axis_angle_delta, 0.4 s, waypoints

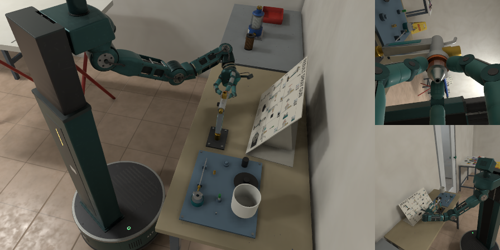R 428 -340 970, -87 -50 1, -32 56 76, 27, tips 0 -22 152, 19 11 153, -19 11 153. Base. Camera -395 -894 1735, 52 49 -70, 70 -72 2

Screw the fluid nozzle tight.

position: 0.0 0.0 0.0; rotation: 0.90 0.44 -0.05 10.2; gripper: 0.6; thumb: 0.0 0.9 -0.2; index: -1.2 -0.7 -0.5; middle: 1.2 -0.7 -0.5
base: 0.0 0.0 0.0
